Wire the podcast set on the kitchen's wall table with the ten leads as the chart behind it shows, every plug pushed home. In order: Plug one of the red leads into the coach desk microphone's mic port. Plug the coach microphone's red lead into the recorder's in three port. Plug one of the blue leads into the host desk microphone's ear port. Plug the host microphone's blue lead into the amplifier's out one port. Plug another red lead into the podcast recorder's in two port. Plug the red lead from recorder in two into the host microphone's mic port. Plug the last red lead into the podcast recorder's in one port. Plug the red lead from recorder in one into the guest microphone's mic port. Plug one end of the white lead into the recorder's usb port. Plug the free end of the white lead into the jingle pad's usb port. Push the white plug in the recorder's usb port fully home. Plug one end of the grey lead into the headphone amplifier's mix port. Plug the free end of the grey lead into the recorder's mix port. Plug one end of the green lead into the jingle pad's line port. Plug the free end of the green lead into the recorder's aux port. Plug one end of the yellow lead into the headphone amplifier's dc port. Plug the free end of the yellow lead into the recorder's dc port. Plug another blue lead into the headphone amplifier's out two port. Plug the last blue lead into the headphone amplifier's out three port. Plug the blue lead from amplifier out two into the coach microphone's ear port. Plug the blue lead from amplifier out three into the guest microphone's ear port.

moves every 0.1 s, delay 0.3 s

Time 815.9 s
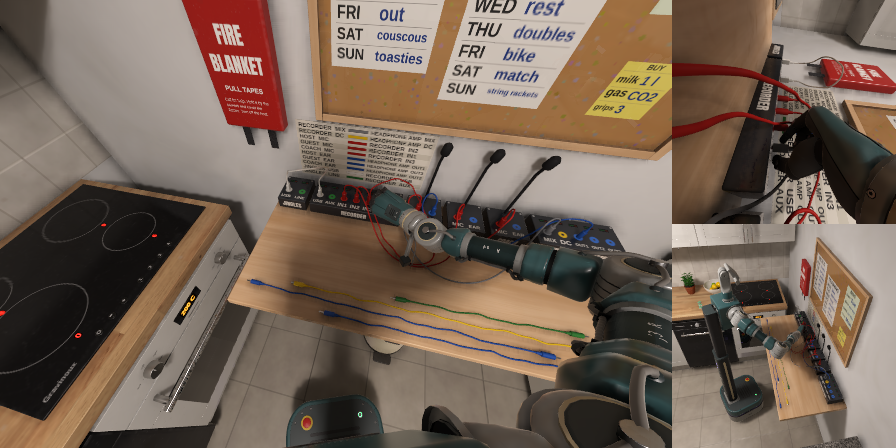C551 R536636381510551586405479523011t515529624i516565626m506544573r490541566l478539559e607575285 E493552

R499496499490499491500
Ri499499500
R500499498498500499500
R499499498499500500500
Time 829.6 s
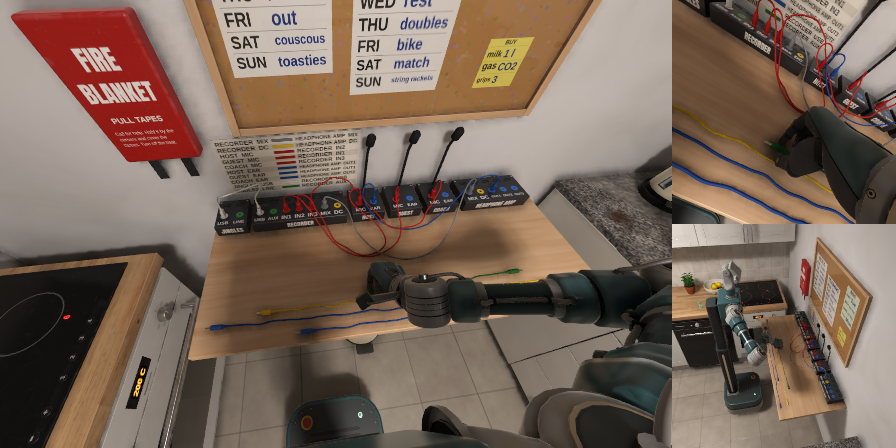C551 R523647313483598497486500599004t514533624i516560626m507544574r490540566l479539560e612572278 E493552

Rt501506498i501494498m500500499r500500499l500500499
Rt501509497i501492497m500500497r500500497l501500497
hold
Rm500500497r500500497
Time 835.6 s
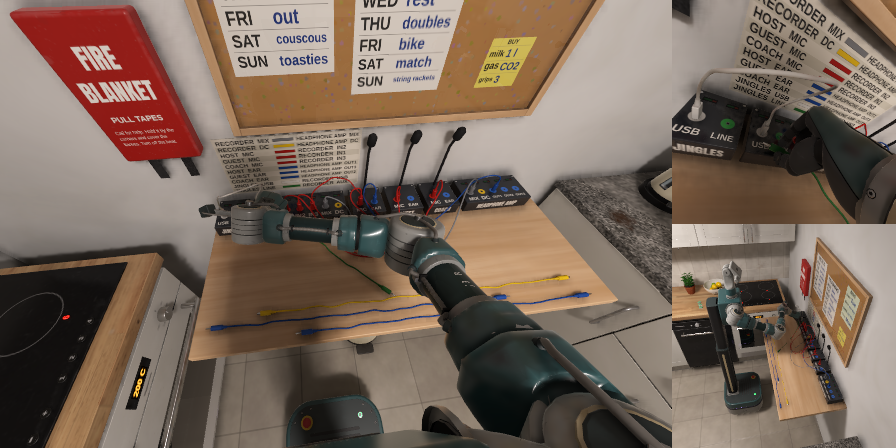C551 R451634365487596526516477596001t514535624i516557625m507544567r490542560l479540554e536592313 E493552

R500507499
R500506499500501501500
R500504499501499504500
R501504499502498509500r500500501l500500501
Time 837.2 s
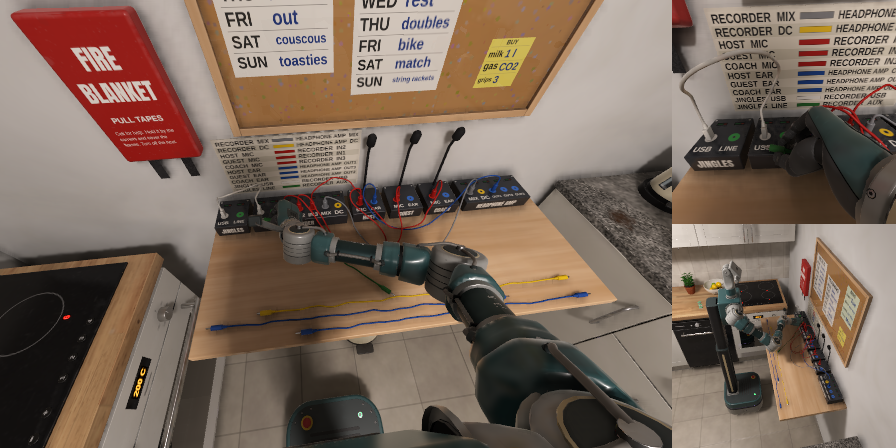C551 R452638365435570530519478596001t515534624i516557625m506543570r490541562l478540556e558605302 E493552

R500499499t500505499i501495499r500500501
R500496499t500509498i501491497m500500499r500500499l501500499
R499490497t500512497i502488496m500500497r500501497l501500498
R499485495t500510497i501490496r500500497
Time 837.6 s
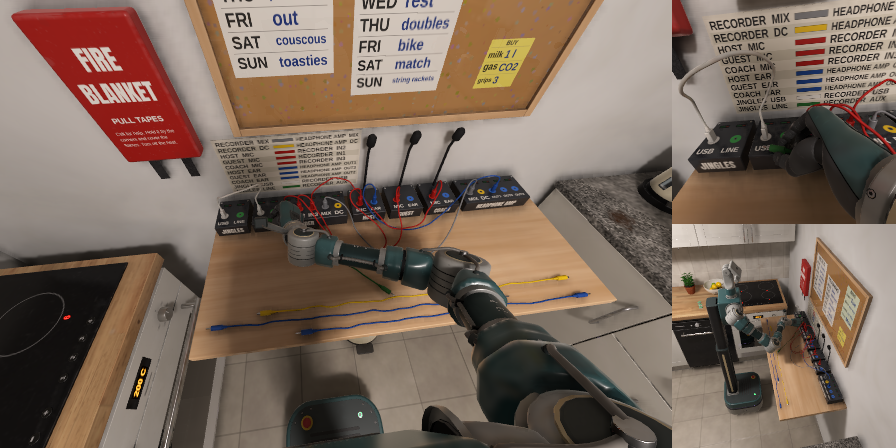C551 R452638365434569530519477595001t515534624i516558625m506543570r490541562l478540556e558606302 E493552

R498482491502498498500t500506498i501494498m500500497r500500497l500501498
R498482489504496495500t501505499i501495499m500501498r499501498
R495484489506494491500r499501499e502486511
R492487490508492489500r500501500
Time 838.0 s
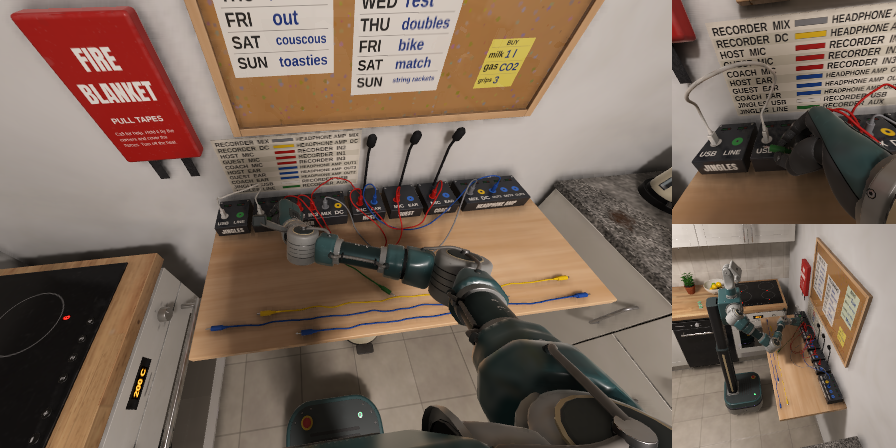C551 R452634364434569530519477595000t514535624i516557625m506544567r490541559l479540554e559604302 E493552

R490489491509490487500r500500501
R490490491509489486500
R490489491510489485500
R490490491510490486500
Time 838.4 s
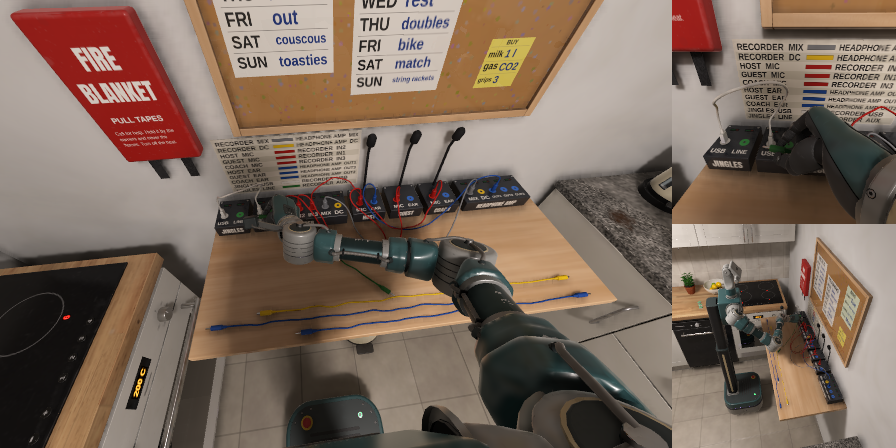C551 R451628360440574530507467594002t514534625i516557626m506545566r490542558l478541553e559599306 E493552

R490491491510490486500e494481512
R490492491510489486500
R489493493510489485500
R488495493509490486500
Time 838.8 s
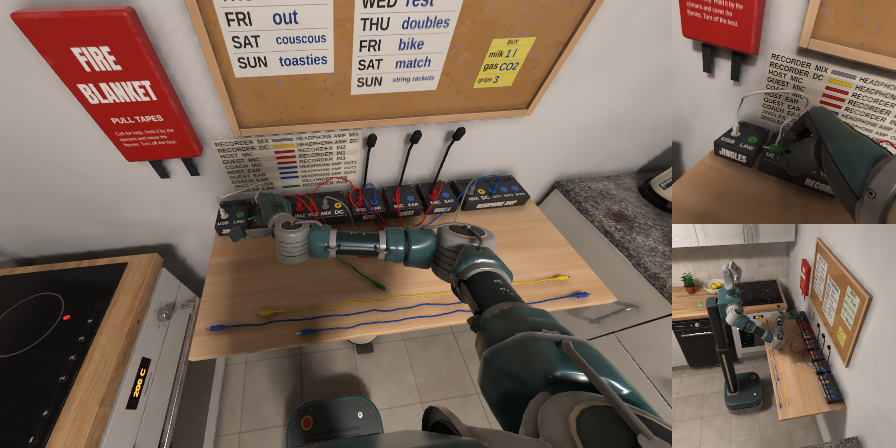C551 R448625357451581533485455588002t514534625i516557626m506545566r490542559l478541553e557592311 E493552

R486496495510490486500
R486498495510490486500
R485499496510489485500e485481510
R485499496510489486500e484479510
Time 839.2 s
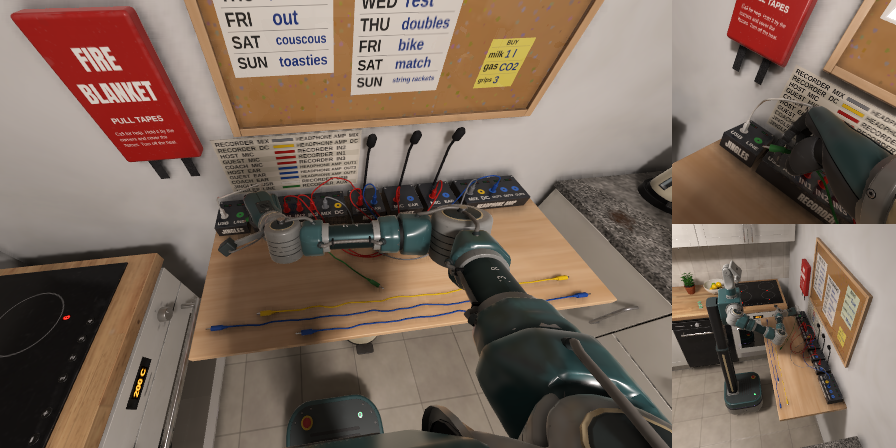C551 R444623355461584537466449579002t514534625i516557626m506545566r490542559l478541553e555587314 E493552

R486499499510489486500
R488501501510490486500
R489501504510490486500
R490502507510490486500
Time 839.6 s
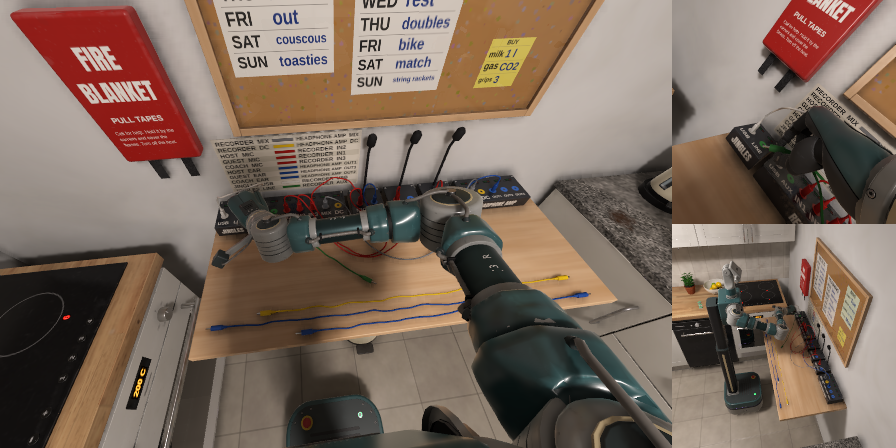C551 R439622354474585546442448563002t514534625i516557626m506545566r490542559l478541553e547578319 E493552

R490503508509489486500
R491503508509489485500t501507498i500494498m500500501l500499501
R491502508510490486500e483479504
R491502508510490486500
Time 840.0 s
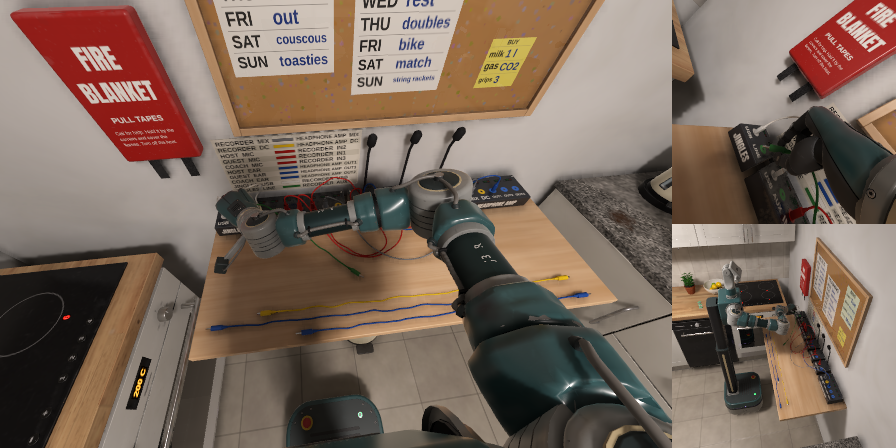C551 R435623357483582554424454546002t514534625i516557626m506545566r490542559l478541553e542571321 E493552

R491503508510489486500i501494498
R491503507510489486500
R492503507510490486500
R492503507510490486500
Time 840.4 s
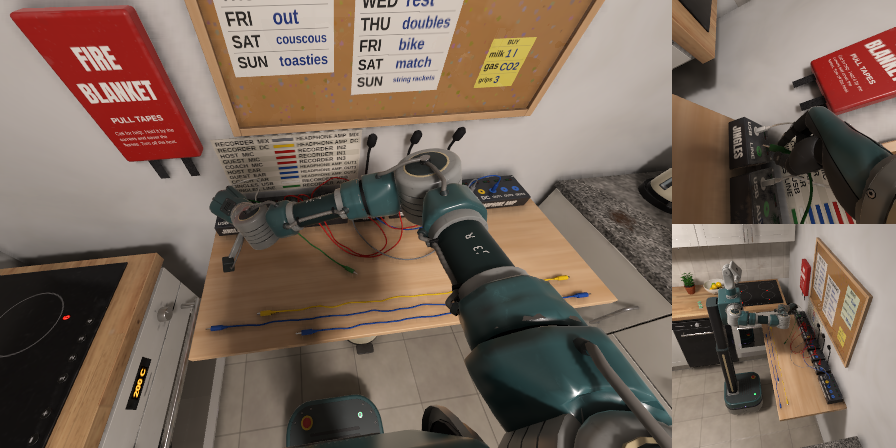C551 R432624361491577563410466528001t515534625i516557626m506544567r490542559l478540554e535563322 E493552

R492503508510490486500
R493503508509491487500
R494501506507493490500e489494498
R496501503504495494500e494502499
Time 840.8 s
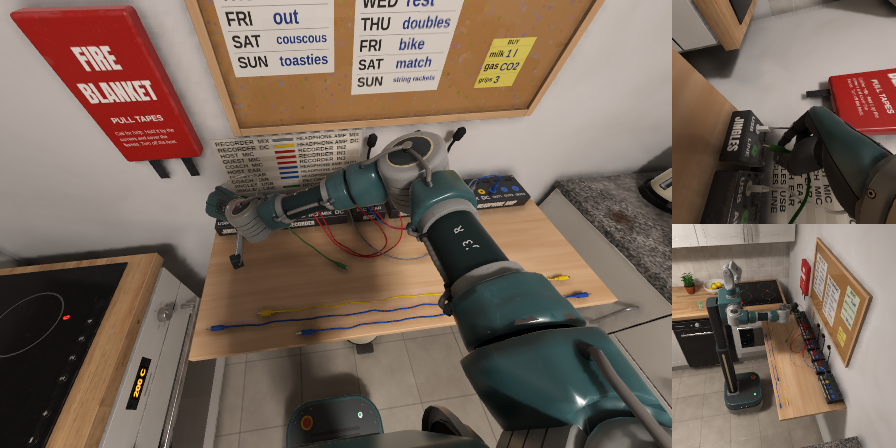C551 R429625365495568573402482510001t515534625i516557626m506545567r490542559l478540554e528557322 E493552

Re498504500
R500500499501499499500
hold
hold
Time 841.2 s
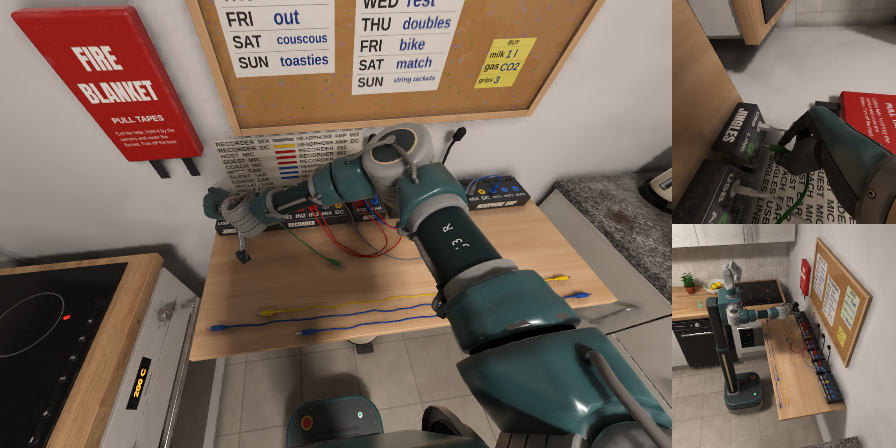C551 R427626368496563578400494500001t515535625i516557626m506545567r490542559l478540554e525556321 E493552

hold
hold
hold
hold
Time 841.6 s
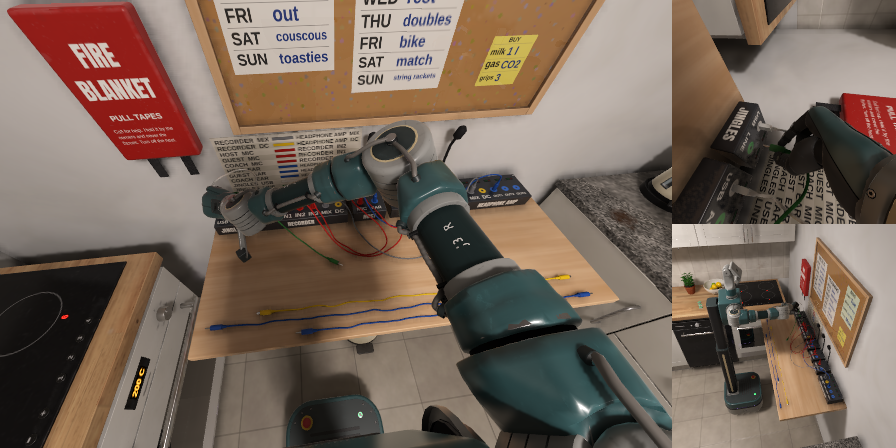C551 R427625368496562578400494500001t515535625i516557626m506545567r490542559l478540554e525555321 E493552

hold
hold
R501504502501500499500
R501508505503500498500e499512499
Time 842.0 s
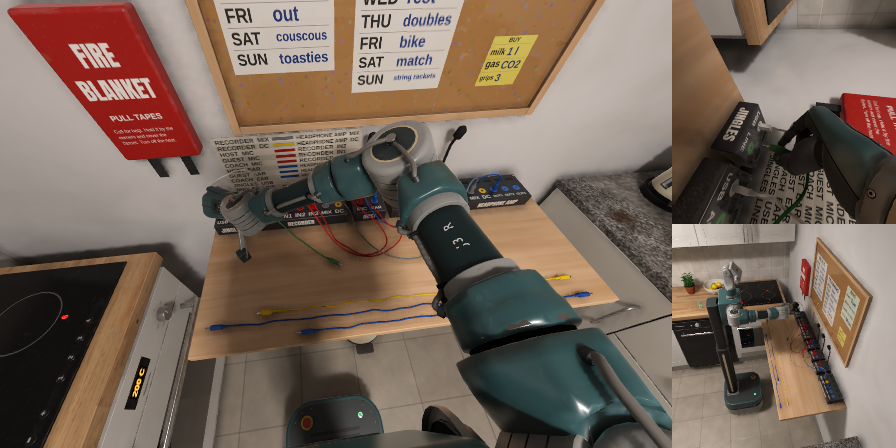C551 R427625368496562578400494500001t515535625i516557626m506545567r490542559l478540554e525555321 E493552

R501511506503500498500e498518499
R501510505503500498500e499518499
R501508503
R501506500
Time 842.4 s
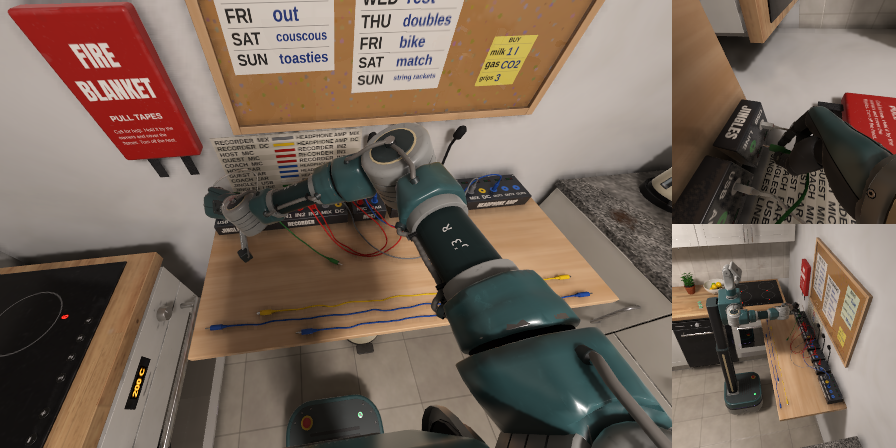C551 R428627370497560580400496500001t515535625i516557626m506545567r490542559l478540554e525558321 E493552

hold
hold
hold
hold
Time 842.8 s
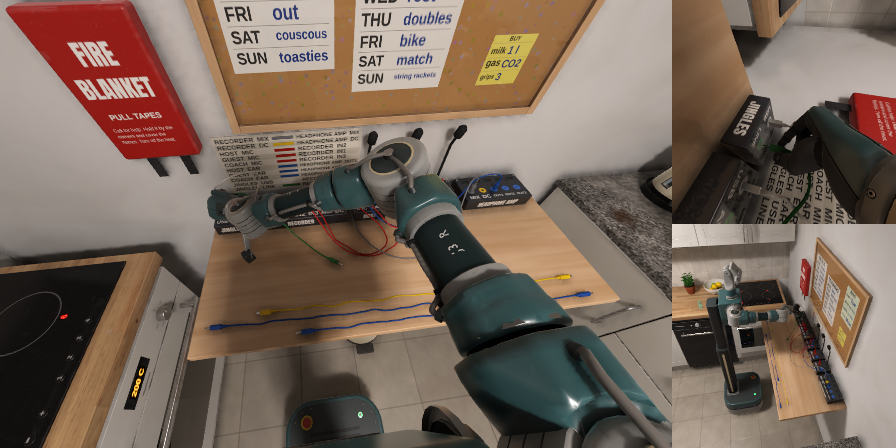C551 R428630371498559581400497499001t515535625i516557626m506545567r490542559l478540554e525561321 E493552

hold
R499501499499500499500t501508498i501493498m500500499r500500499l501501499
R499502499498500499500e499502499
R499503499498500499500r500501499e500507499
R500503499m500500499e502510499
R500502499
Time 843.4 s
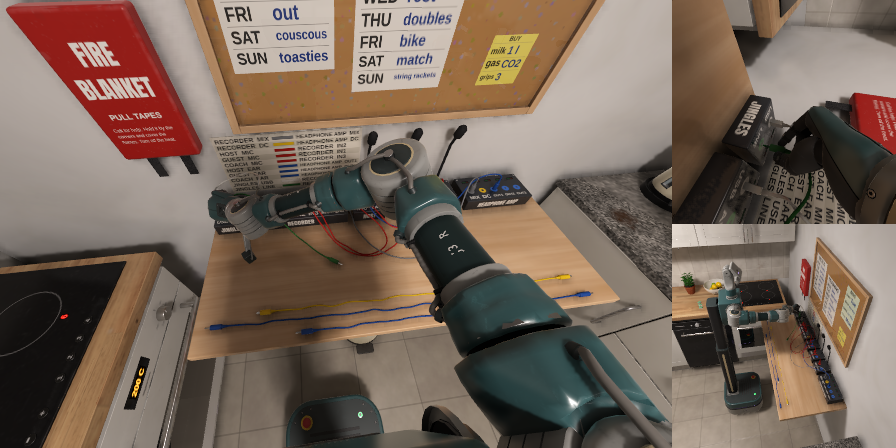C551 R428630371498559580400498499001t515535625i516557626m506545567r490542559l478540554e525561321 E493552

hold
hold
hold
hold
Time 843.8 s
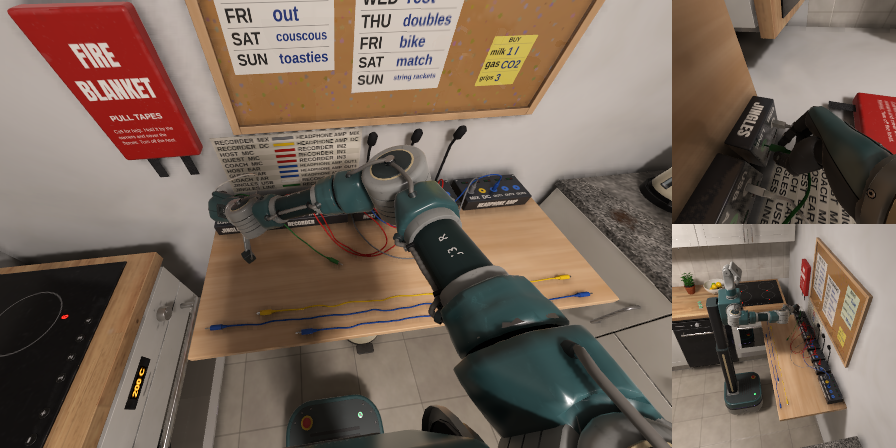C551 R428632371499561579400499499001t515535625i516557626m506545565r490542558l479541553e525564321 E493552

R500501498
R500502498
Rt501509497i501491497
Rt502510497i502490497m500500499r500500499l500500499
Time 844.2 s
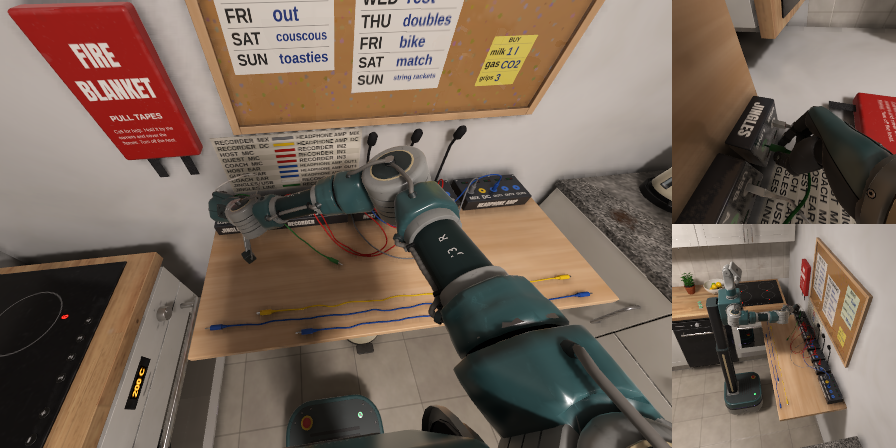C551 R428632371499561579400499499001t515535625i516557626m506545565r490542558l479541553e525564321 E493552

Rt502512497i502488496m500500498r500501498
Rt502513496i502487495l500500498
Rt502514496i502486495
Rt502516495i503484494m500500499
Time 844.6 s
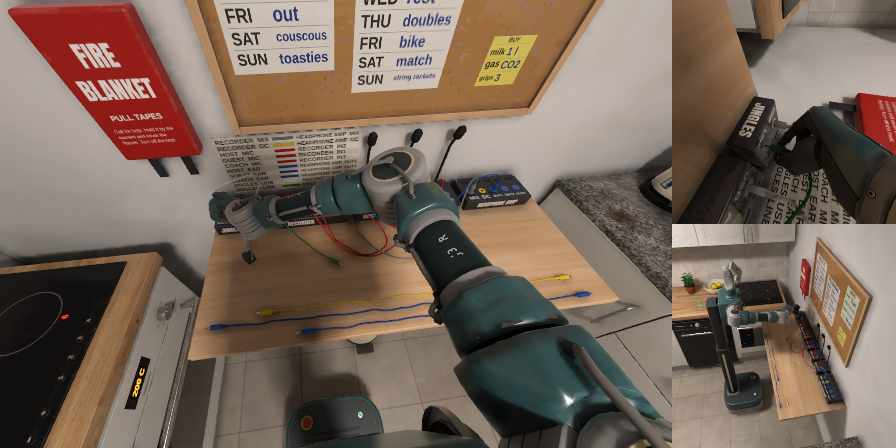C551 R428632371499561579400499499001t514535624i516557626m506545565r490542557l478541552e525564321 E493552

R499501499500500501500t503519493i504481492
R500504499500500504500t504528488i506472487
R502507499500501507500t504531486i504469484
R505509500500501509500
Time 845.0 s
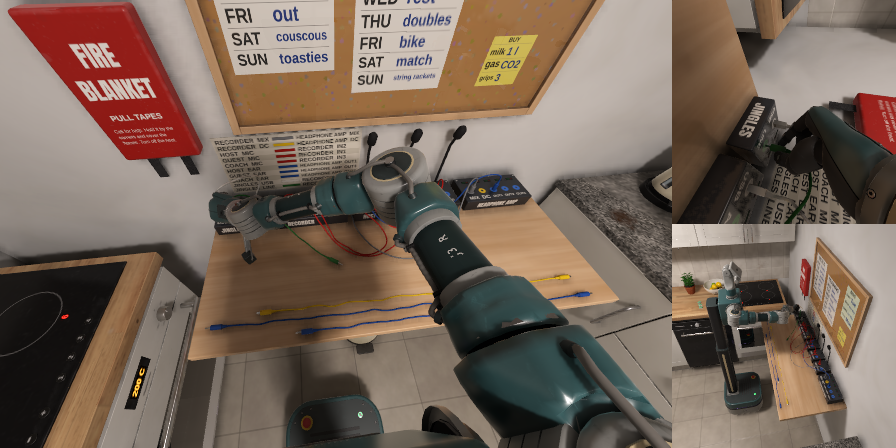C551 R428632371498561579400498499000t514536624i518557626m506545563r490543556l478541551e525565321 E493552

R505509500500500509500
R506510501500500506500t507530486
R505511500
R504512500
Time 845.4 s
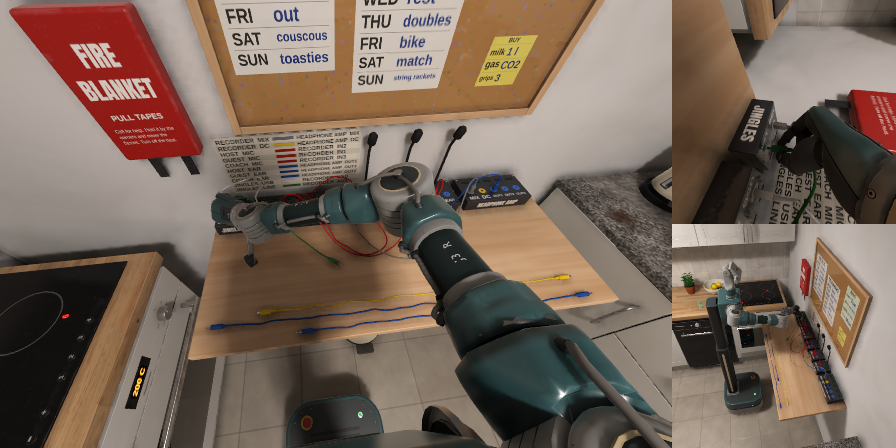C551 R428634371491560579401486500000t511538624i517557626m506545563r490543556l478541551e531573320 E493552

R504513501
R504512501i506467483l500501500
hold
R501503501
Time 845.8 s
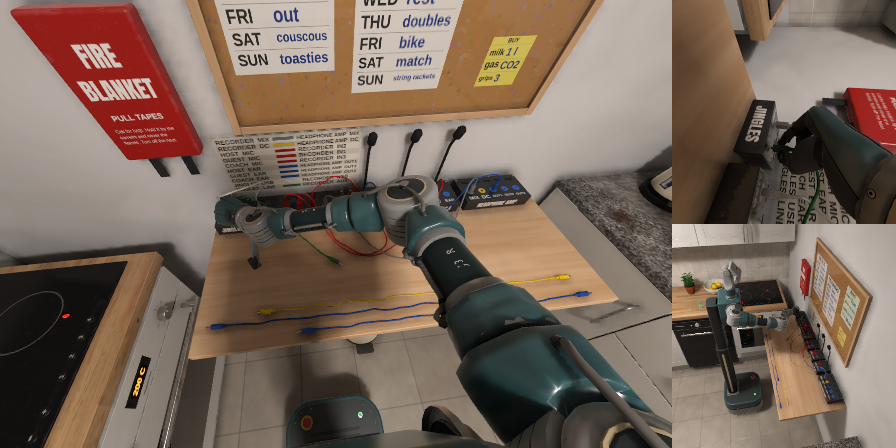C551 R429635371490560580401484499000t509539623i516558626m506545563r490543556l478541551e532577320 E493552

R500498501
R500498501
R500498501
hold
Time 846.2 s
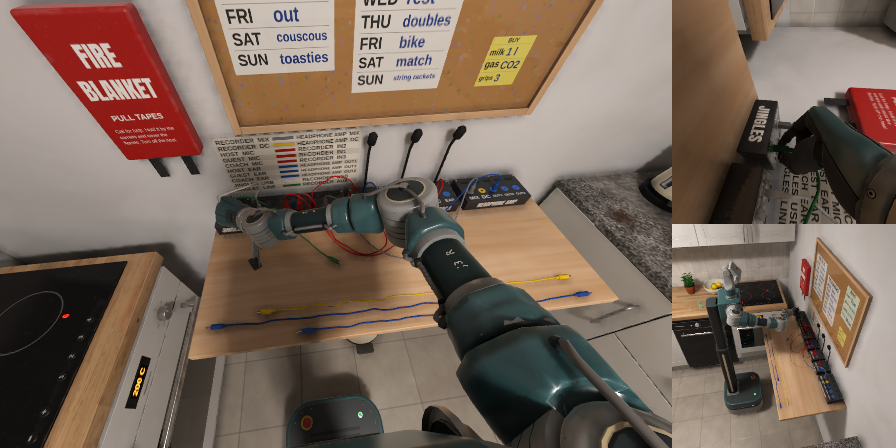C551 R428636371490560579401484499000t509539623i516558626m506545563r490543556l478542551e532577319 E493552

hold
Rt505522491i504475489
Rt502508497i501491497
Rt500499500i500501500
Rt500499500i499501500
Rt500498500i500502500
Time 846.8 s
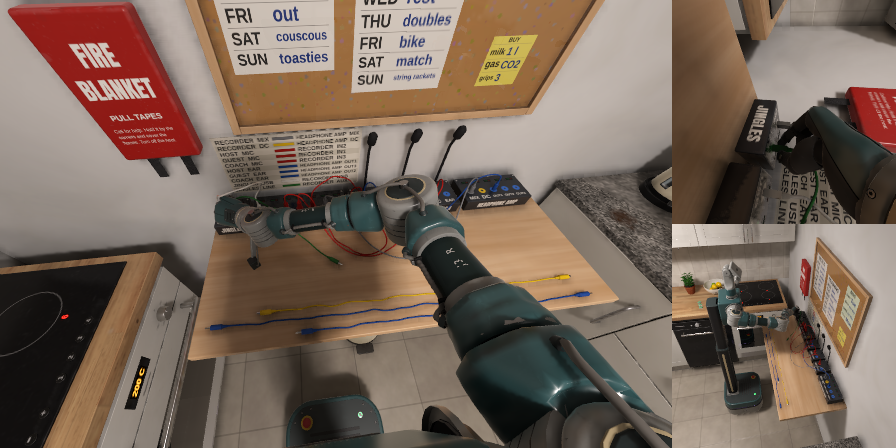C551 R428635371490560579401484500000t511538624i517558626m506545563r490543556l478542551e532576319 E493552

Rt500498500
Rt501495500i500503499m500500502r500499501l500499501
Rt503496501i499502499m500500504r500500503l500500503
Ri499502499m500499504r500499504l500499504
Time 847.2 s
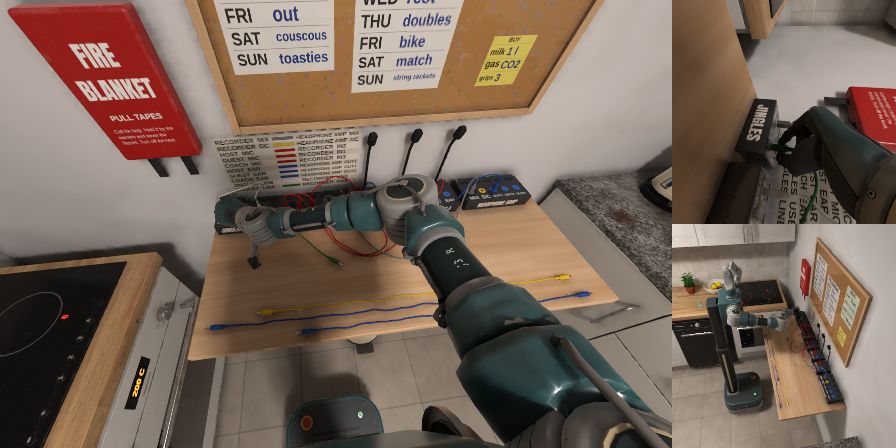C551 R429635371490560579401484500002t511536624i516561627m506545563r490543556l478542551e532576319 E493552

Rt503499501i499500500m500499507r500499503l501498506
R499500498t502500500m500500504r500497504
Rm500501504r500498504l500499502
Ri500499500m500500502l500500502
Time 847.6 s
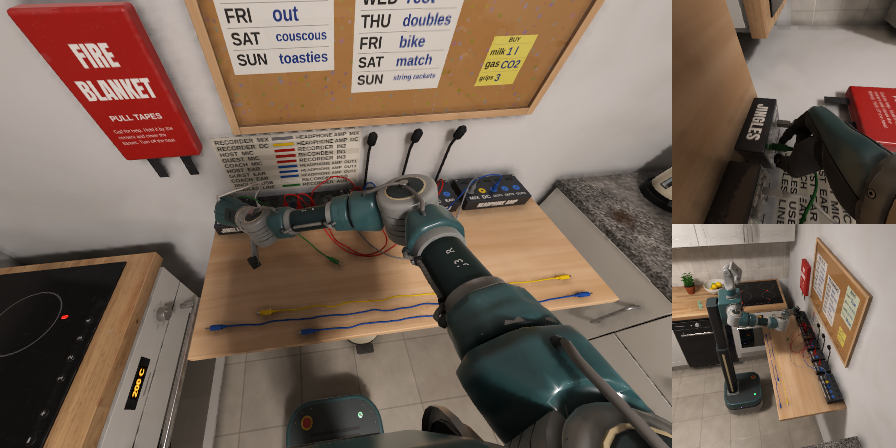C551 R429635371491560579401485500007t513532625i515564625m506544568r490542560l478541555e532576319 E493552

R500499496m500500502r500500502
R500498493m500500502r500500502
R501496489499500500500m500500502r500500502
R501493486l501499501e503493502
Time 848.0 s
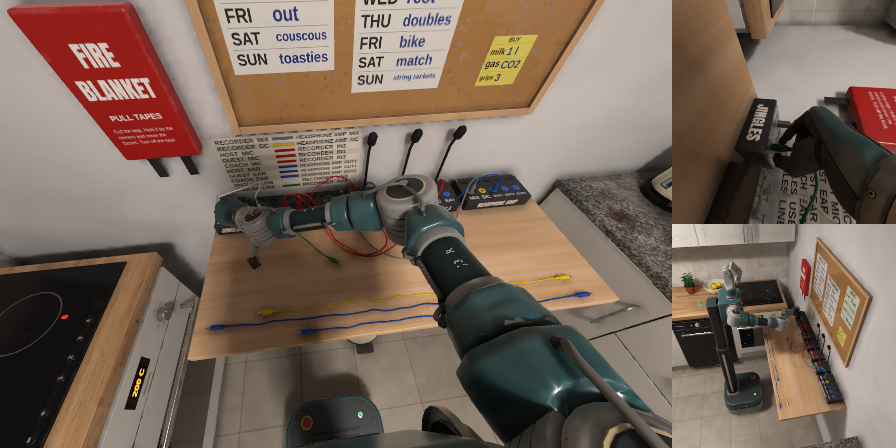C551 R429635370490560579401484500006t515532624i515563626m506544572r490540564l478540559e532576319 E493552

R502489482e505491503
R502487481e505491503
R502489483e505494502
R501491488e501493502
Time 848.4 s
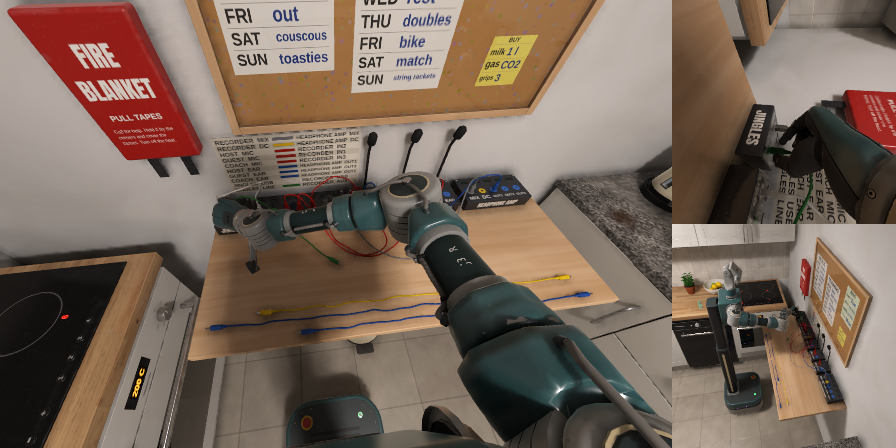C551 R429633365490561579401484500006t515532624i515562626m506544574r490540566l479539560e534574320 E493552

R500495494e501497501
Re501500500
hold
hold
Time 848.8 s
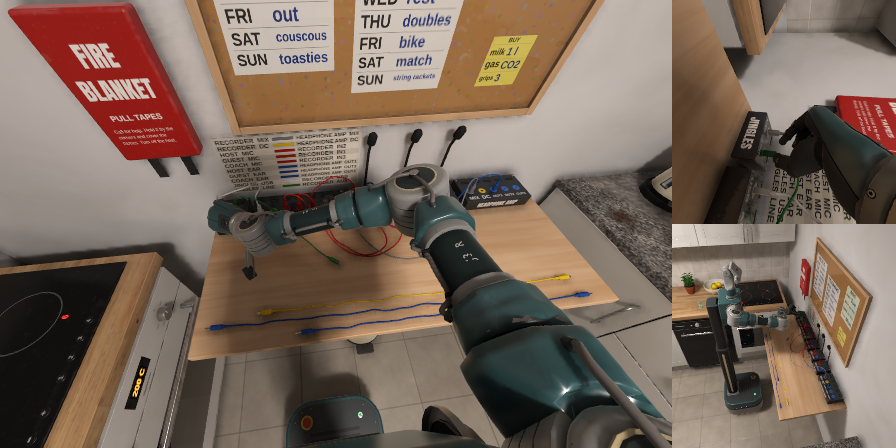C551 R430629361490561579401484500006t515532624i515562626m506544574r490540566l479539560e535571321 E493552

Re502508498
Re506523494
Re509535490
Re508538487
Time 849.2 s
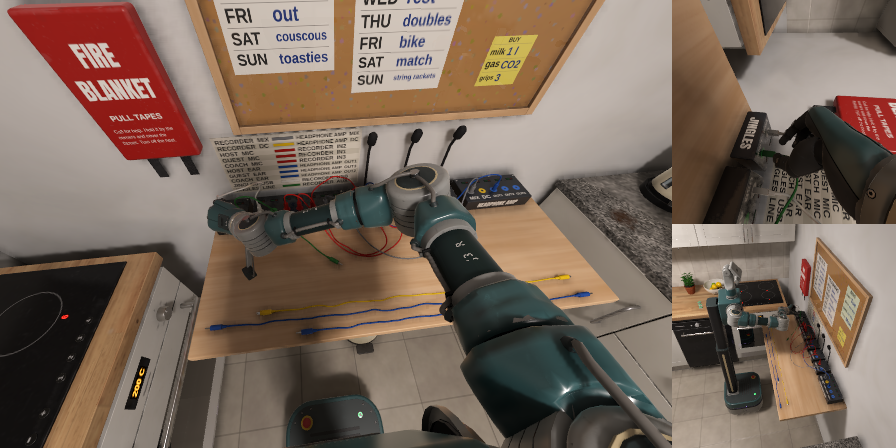C551 R430629360490561579401484500006t515532624i515562626m506544574r490540566l479539560e535572320 E493552

R500500499e507539484
Re504538482
R501501500e502539479
Re499537478
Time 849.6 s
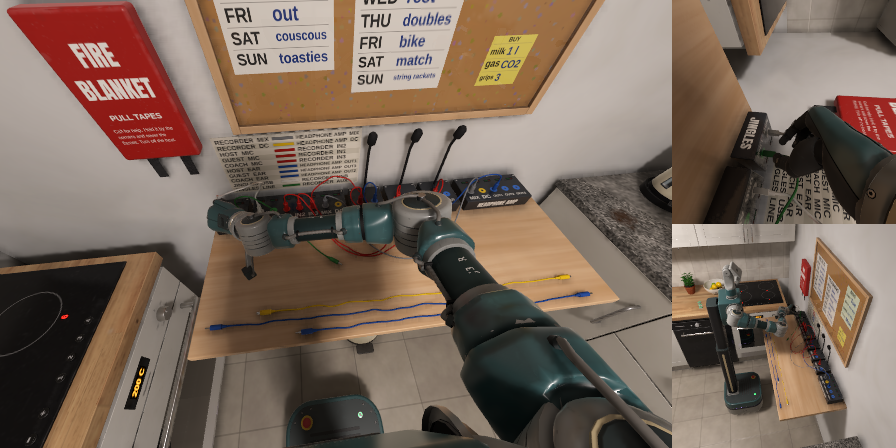C551 R429629360490561579401484500006t515532624i515562626m506544574r490540566l479539560e539587315 E493552

Re496536476
R500500499e493534474
Re492527477
hold
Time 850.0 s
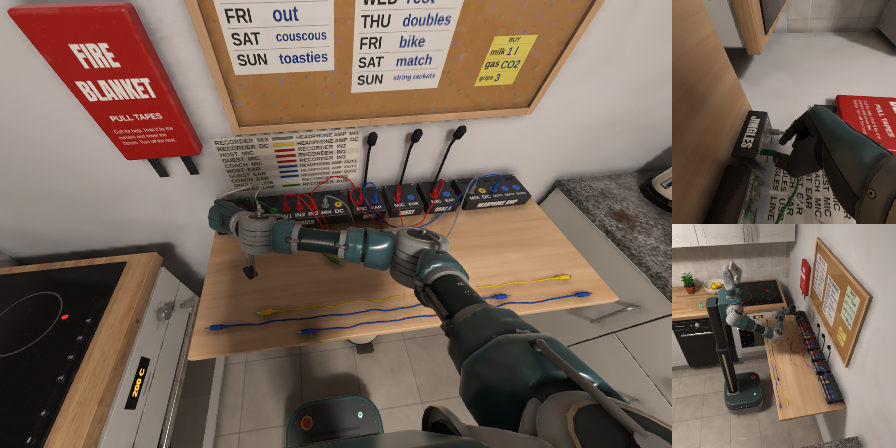C551 R430629361490561579401484500006t515532624i515562626m506544574r490540566l479539560e539602307 E493552

R500500499501501500500
hold
hold
hold
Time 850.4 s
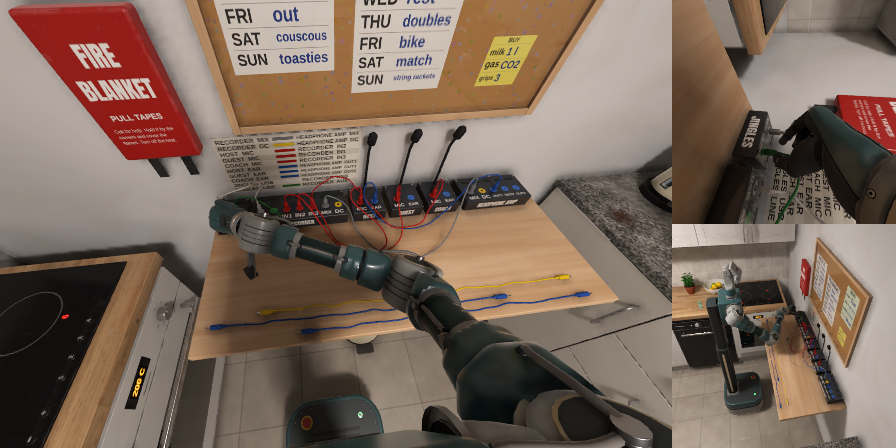C551 R430629361490561579401484500006t515532624i515562626m506544574r490540566l479539560e537609301 E493552

Re502492508
R498499498e505479518
Re506469525
R499499499e505464526
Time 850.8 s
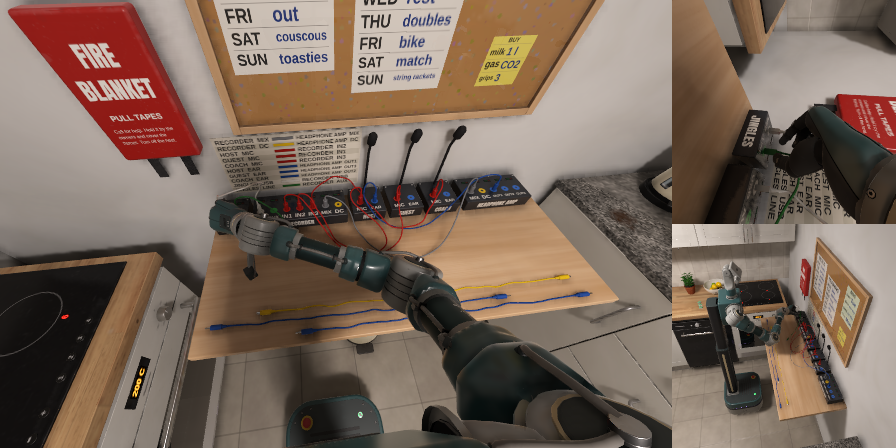C551 R430629360490561579401484500006t515532624i515562626m506544574r490540566l479539560e537608302 E493552

Re503463524
Re500462522
R499499499e497461520
R499499499500499500500e495460518
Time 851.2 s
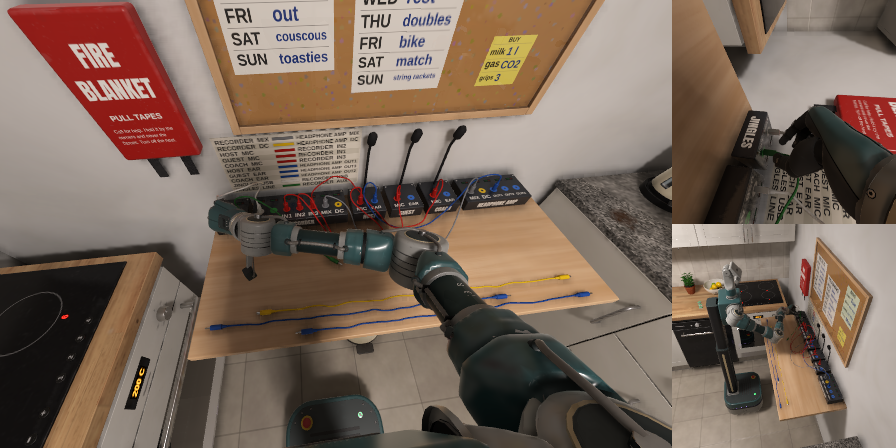C551 R430629360491560579401484500006t515532624i515562626m506544574r490540566l479539560e539599309 E493552

R498499498e492460515
Re488459513
R500498497499502500500e490470508
R502497497499504501500e495487503
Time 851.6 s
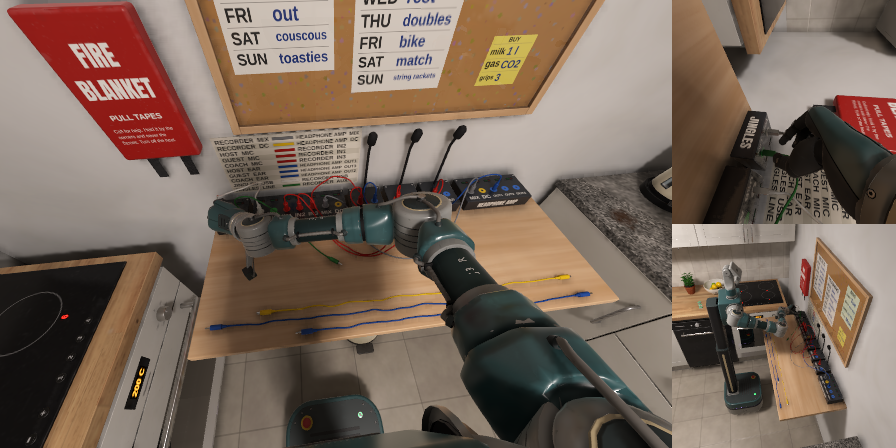C551 R430629361490560579401484500006t515532624i515562626m506544574r490540566l479539560e538579318 E493552

R505496494498508502500
R507495492498513503500
R509493491497517504500
R510492489497518505500
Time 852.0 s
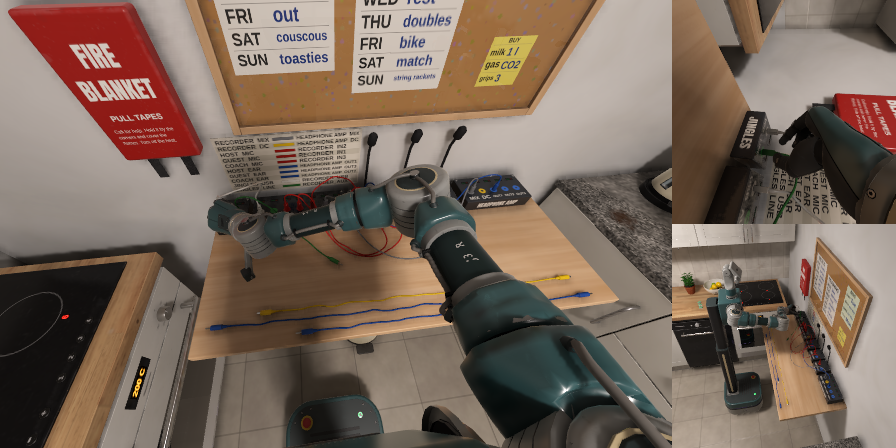C551 R431629360493561579402483504006t515532624i515562626m506544574r490540566l479539560e535572320 E493552

R511492489497519505500e493508497
R511492490497519505500e491505498
R510492490497519505500e490507497
R511492491497519504500
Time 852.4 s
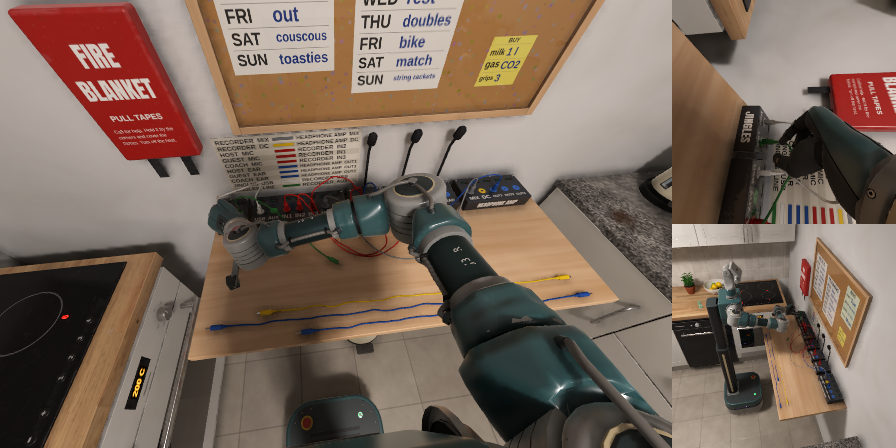C551 R435626356507564576406478527006t515532624i515562626m506544574r490540566l479539560e535575319 E493552

R511492490497519504500
R511492490497519504500
R511492490497519504500
R511492491497519505500
